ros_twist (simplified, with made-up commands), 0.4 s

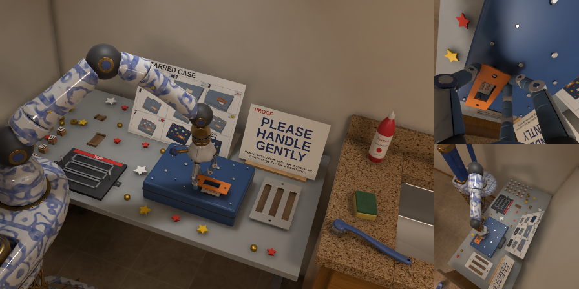R 373 -460 115, 6 -7 -100, 99 -8 6, 36, tips 0 -56 147, 8 7 147, -9 7 147. Base. Camera -786 -723 1215, 76 15 -63, 26 -96 9

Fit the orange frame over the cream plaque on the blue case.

twist: {linear: {x: -0.002, y: -0.003, z: -0.008}, angular: {x: 0.00, y: 0.00, z: 0.00}}
gripper: {position: 0.021}
thumb: {thumb_x: 0.000, thumb_y: 0.000, thumb_z: 0.000}
index: {index_x: 0.000, index_y: 0.000, index_z: 0.000}
middle: {middle_x: 0.000, middle_y: 0.000, middle_z: 0.000}
cmd_vel: {linear: {x: 0.000, y: 0.000}, angular: {z: 0.000}}
